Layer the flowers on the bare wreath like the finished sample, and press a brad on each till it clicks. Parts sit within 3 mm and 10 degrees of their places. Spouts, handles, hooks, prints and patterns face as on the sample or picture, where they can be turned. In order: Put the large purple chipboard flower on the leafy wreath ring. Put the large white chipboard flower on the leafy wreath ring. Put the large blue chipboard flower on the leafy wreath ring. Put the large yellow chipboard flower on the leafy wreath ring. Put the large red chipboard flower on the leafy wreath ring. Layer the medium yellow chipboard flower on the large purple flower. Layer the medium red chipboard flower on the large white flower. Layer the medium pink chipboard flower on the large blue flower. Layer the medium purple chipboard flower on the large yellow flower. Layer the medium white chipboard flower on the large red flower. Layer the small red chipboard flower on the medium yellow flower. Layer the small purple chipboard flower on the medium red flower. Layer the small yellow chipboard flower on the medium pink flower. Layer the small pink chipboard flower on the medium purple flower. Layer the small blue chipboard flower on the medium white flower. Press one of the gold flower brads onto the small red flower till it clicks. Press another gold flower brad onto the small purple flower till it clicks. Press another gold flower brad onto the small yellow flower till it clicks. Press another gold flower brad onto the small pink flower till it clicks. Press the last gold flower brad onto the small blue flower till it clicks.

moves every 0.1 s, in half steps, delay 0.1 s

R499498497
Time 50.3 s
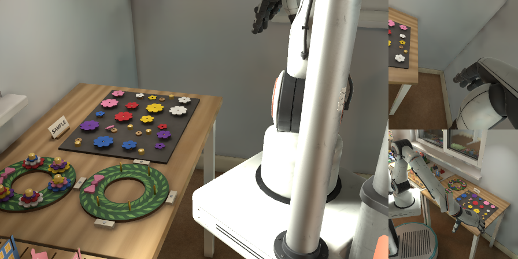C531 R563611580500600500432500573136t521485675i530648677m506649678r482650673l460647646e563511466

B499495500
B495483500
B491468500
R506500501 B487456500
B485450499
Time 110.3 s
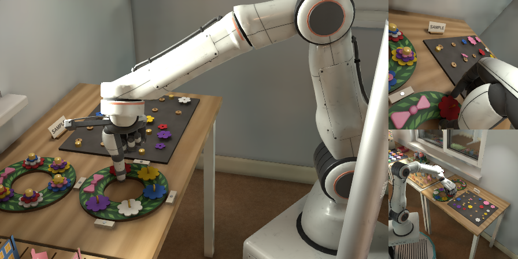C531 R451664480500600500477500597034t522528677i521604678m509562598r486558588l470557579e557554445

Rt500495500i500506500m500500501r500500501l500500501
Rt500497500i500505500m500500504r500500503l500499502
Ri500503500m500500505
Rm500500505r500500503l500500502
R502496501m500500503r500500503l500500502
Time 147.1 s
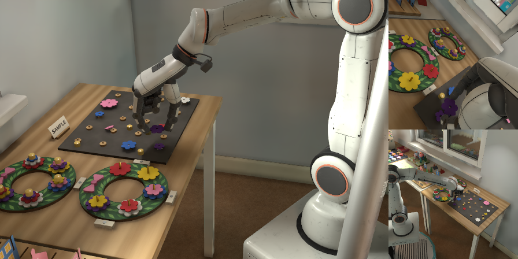C531 R474647502500600501402500481020t521538677i521597678m509562599r486558588l469556580e578551447

R489506420497466501500
R491512432497470501500
R494518450496480500500
R498520471497490501500
R500512488497496501500
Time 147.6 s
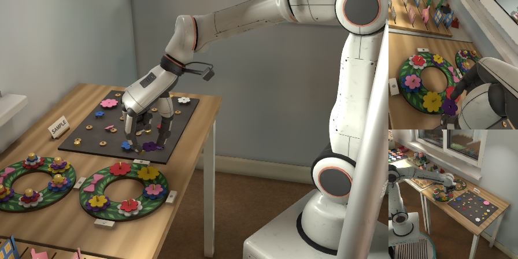C531 R471650482500600501411500455020t521538677i521597678m509562599r486558588l469556580e578551446

R502504497
hold
hold
R500500488
R499502478
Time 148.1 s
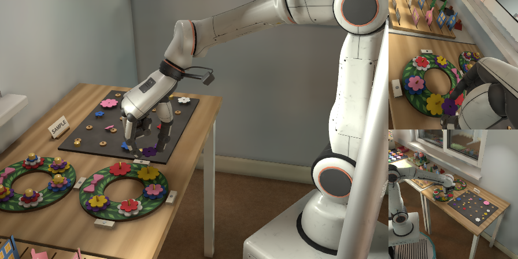C531 R471651481500600500412500453020t521538677i521597678m509562599r486558588l469556580e578551447

R498506476
R499508478
R500510484
R502512492
R501514498
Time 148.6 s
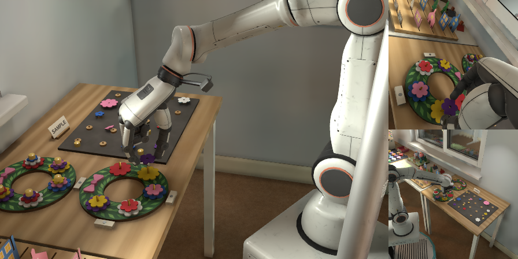C531 R470653476500600500411500454020t521538677i521597678m509562599r486558588l469556580e579551446

R500514500
R500512500
R503512499t499503499r500500499
R503516499
R502518501
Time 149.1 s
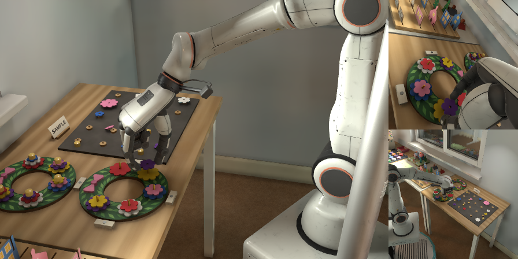C531 R470657475500600500411500454020t521538677i521597678m509562599r486558588l469556580e578551446

R502516501
R502514501
hold
hold
hold
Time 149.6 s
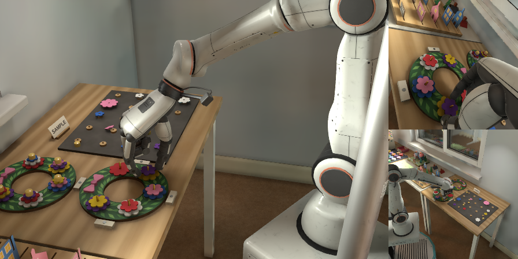C531 R470661475500600500411500454020t520538676i521597678m509562599r486558587l469556579e576551447

hold
Rt500501500i500499500
Rt499500500i500499500
Rt500499500i500501500
Rt500498500i500502500
Rt500498500i500503500
Rt500497500i500503500
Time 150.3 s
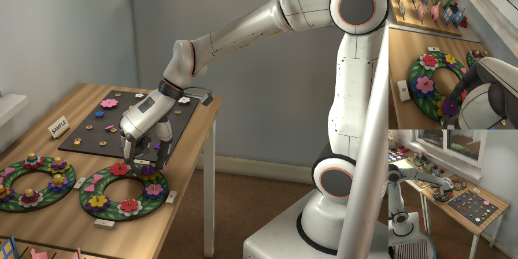C531 R470661475500600500411500454023t520536677i522599678m509562599r486558587l469556579e576551447

Rt501490500i500508500m500500503r500499502l500500502
Rt501490500r500500503
Rm500500505r500500503l500500502
Rm500500504r500500503l501500502
Ri500501500r500500503l501500502
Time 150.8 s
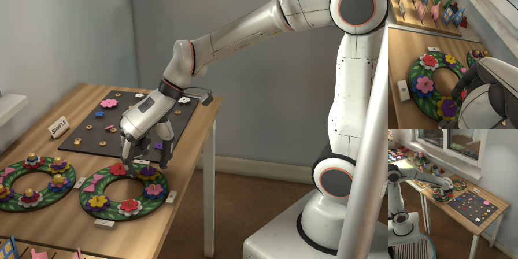C531 R470661475500600500411500454037t521526677i522607678m509562603r486558590l469556582e576551447

Rl501500502
R502494501r500499502l500499502
R502486504
R505478519500502500500
R509476540500506500500
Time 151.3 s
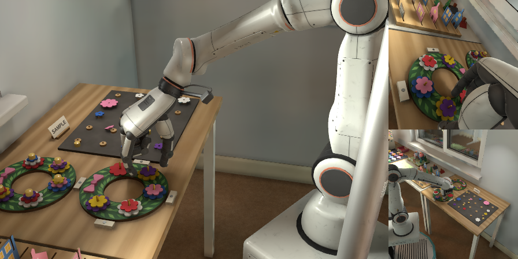C531 R470659476500600500411500454038t521525677i522608678m509562605r486557594l469555585e577551447

R511478560500514500500
R515480574500526500500
R517484582500536500500
R517488582500538500500
R517492582501536498500
